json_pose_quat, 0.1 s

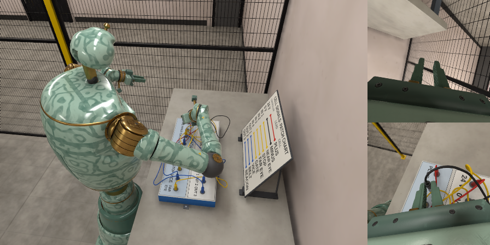R 454 -24 136, 17 66 -73, 97 -26 -1, 12. L 424 387 192, 89 -16 -42, 17 98 0, 22. Base. Camera -159 -834 1024, 44 60 -67, 80 -60 -2
{"right": {"position": [0.454, -0.024, 0.136], "rotation": [0.225, -0.739, -0.567, -0.287], "gripper": 0.012}, "left": {"position": [0.424, 0.387, 0.192], "rotation": [0.536, 0.073, 0.840, -0.048], "gripper": 0.022}, "base": [0.000, 0.000, 0.000]}

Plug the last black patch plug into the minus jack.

{"right": {"position": [0.453, -0.022, 0.107], "rotation": [0.224, -0.737, -0.565, -0.295], "gripper": 0.000}, "left": {"position": [0.423, 0.387, 0.192]}}
